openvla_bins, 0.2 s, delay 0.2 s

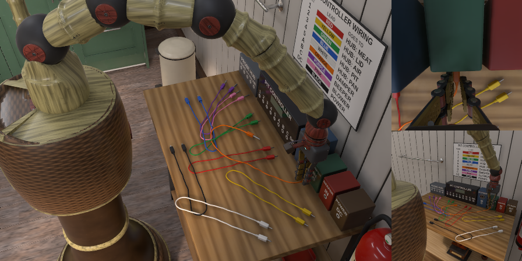R 347 150 1285, 2 71 71, 31 67 -68, 12. Base. Camera 1088, -3 -70 -71

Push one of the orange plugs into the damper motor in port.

132 127 129 128 128 128 0 128 128 128
